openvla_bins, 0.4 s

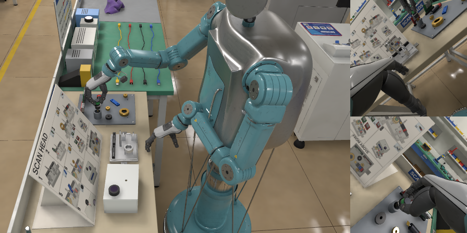R -331 -66 1402, -8 77 64, -96 12 -26, 14, tips 16 31 124, 24 59 125, 7 61 126. L -52 122 1347, -7 76 64, 98 -6 18, 96, tips 15 12 123, 21 -106 124, 4 -105 125. Base. Camera 1775, 9 -76 -64

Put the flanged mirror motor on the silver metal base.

148 107 82 129 118 121 0 128 132 127 128 127 128 128 127 128 128 128 128 128 128 128 255 128 128 128 128 128 128 128 127 128 128 128 128
